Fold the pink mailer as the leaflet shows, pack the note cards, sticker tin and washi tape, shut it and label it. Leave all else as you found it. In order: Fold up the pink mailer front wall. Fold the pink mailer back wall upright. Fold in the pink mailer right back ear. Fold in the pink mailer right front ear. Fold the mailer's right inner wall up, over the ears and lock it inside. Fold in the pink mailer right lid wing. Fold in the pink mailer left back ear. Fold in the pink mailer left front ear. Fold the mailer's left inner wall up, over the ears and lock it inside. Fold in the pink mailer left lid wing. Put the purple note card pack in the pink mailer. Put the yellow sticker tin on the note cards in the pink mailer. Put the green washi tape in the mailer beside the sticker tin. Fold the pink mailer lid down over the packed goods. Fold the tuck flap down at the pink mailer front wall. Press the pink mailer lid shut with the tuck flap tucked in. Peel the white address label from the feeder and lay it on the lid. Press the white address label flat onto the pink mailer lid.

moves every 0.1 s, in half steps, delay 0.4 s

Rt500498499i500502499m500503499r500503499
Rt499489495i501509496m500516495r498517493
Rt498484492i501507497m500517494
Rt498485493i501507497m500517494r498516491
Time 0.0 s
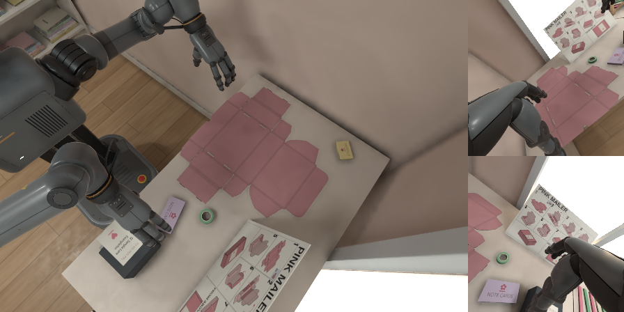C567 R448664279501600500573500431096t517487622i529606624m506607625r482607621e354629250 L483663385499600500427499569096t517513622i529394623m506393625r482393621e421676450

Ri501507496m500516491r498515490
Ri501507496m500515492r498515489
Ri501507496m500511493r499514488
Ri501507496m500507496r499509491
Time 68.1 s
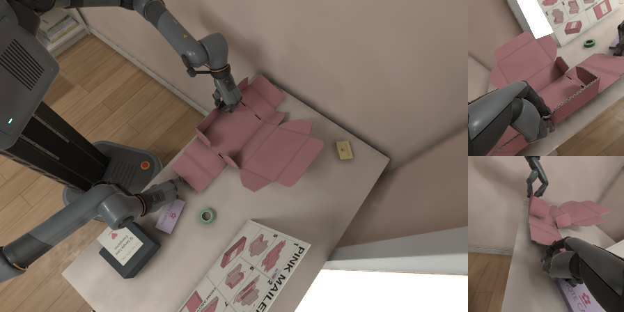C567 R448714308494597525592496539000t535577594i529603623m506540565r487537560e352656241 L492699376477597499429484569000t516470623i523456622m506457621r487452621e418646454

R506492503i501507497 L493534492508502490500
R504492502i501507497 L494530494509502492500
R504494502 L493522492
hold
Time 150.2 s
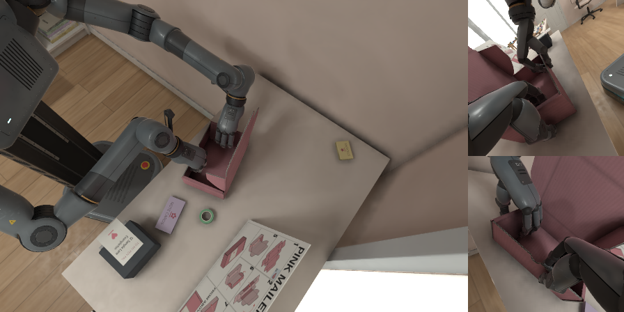C567 R470707331486598512595517473000t516537623i524552625m506551625r487548621e385668273 L494711358499600498532502595039t517476623i526421625m506419625r484420621e431653426

Lt500498500
Lt500498500
hold
Lt499498500
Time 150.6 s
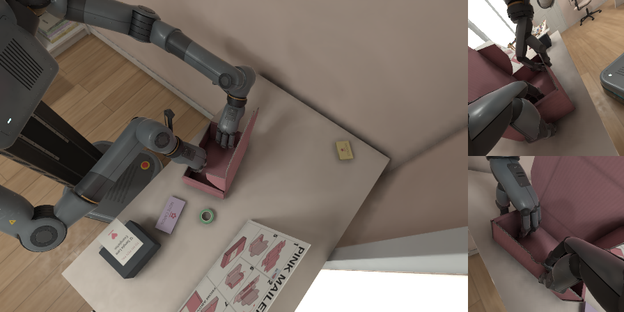C567 R470707331486598512595517473000t517537623i524552625m506551625r487548621e385668273 L495713359499600497533503594037t517473623i526421625m506419625r484420621e431654426

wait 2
Lt500498500
hold
Lt500498500
Lt500498500
Lt500498500
Lt500498500
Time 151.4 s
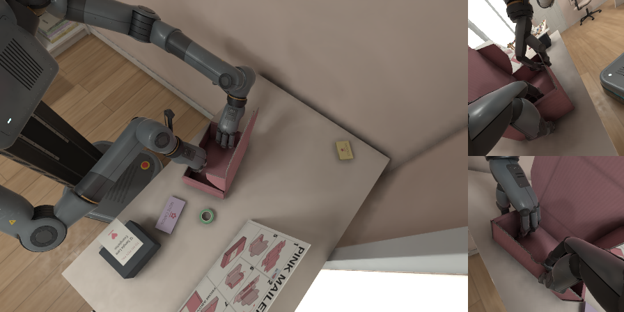C567 R470707331486598512595517473000t517537623i524552625m506551625r487548621e385668273 L495713359499600497533503594031t517468623i526421625m506419625r484420621e431654426

Lt501490496i499508499m500505499r500502500
Lt503476490i499516497m500509498r500504499
Lt505467483i498521495m500512497r500506499
Lr500506499
Li499518496m500510498r500506500
Lt505470485i499516496r500505500
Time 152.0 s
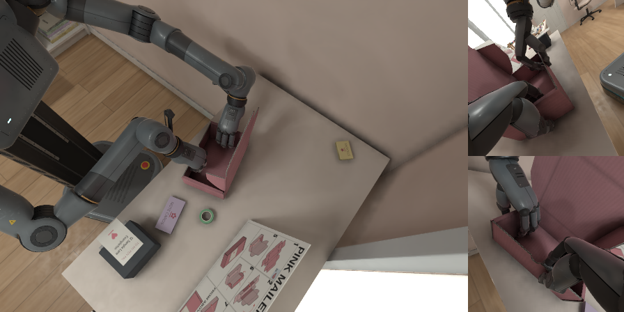C567 R470707331486598512595517473000t517537623i524552625m506551625r487548621e385668273 L495713359499600497533503594025t517464622i526424624m506422624r485421621e431654426

L499498494500502500500i499515496m500507498r500505500
L498498492t505470485i499515497r500505499
Li499514497m500506499r500505499
L497498490t506471485r500504499
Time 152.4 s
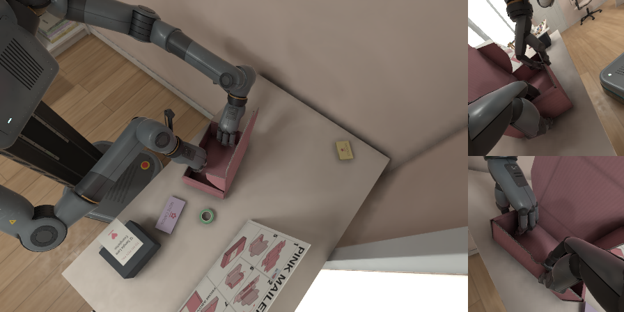C567 R470707331486598512595517473000t517537623i524552625m506551625r487548621e385668273 L495713360498600497532503595014t516460621i526431623m506429623r485427620e431654426

Lt506470484i499512496m500505499r500504500
Lt506470484
Lt507470484i499511496m500504499r500503500
L497498490496502500500r500504499
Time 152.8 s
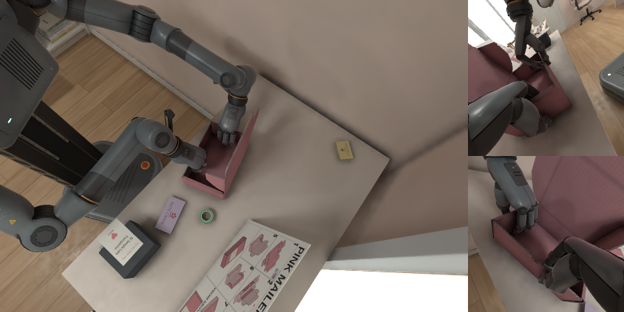C567 R470707331486598511595517473000t517537623i524552625m506551625r487548621e385668272 L496713360498600497533503594006t516457621i525436623m506433623r485431620e431653426

L497498490492502502500
L498498492490500503500
L498498492489500504500
L498496492489500504500
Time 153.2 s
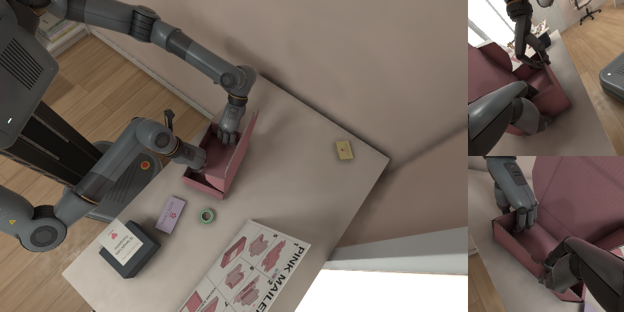C567 R470707331486598511595517473000t516537623i524552625m506551625r487548621e385668272 L496713360499600496533504594004t515456621i525437623m506434623r486432620e431654426

L498496492489502504500
L498496492490502503500
hold
L497496490502500499500t508471484r500505499
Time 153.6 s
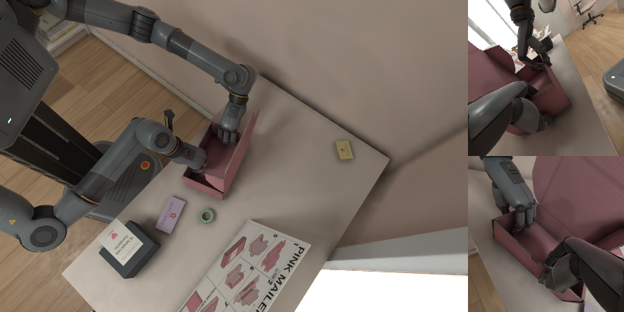C567 R470707331486598512595517473000t516537623i524551625m506551625r487548621e385668272 L496713360496599490533511594004t515456621i525437623m506434623r486432620e431654425

L496496489511500496500r500505499
L496496486518500494500r500505499
L496496486519500493500
R499508505501498502500 L495498487521500492500r500505499
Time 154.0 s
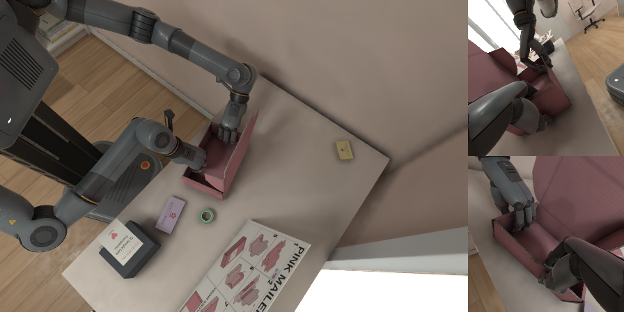C567 R470707331486598512595517473000t516537623i524551625m506551625r487548621e385668272 L496713360495599488533513593004t516455621i525436623m506434623r486432620e431654425

L495500487521500492500r500505499
L496500489516500495500t508470483i499511497r500505499
Lm500503499r500504499
Lt508469482r500504499
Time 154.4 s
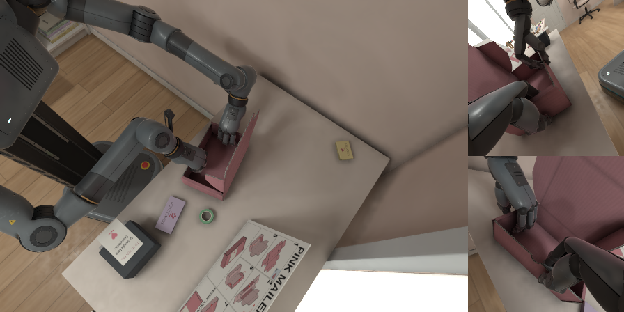C567 R470707331486598511595517473000t516537623i524552625m506551625r487548621e385668272 L496713360501600503533497594004t516456622i525437623m506434623r486433620e432653425

L498502492
hold
Lt504483493i500505499m500501500r500502499
Lt500499500i500500501m500501500r500500501
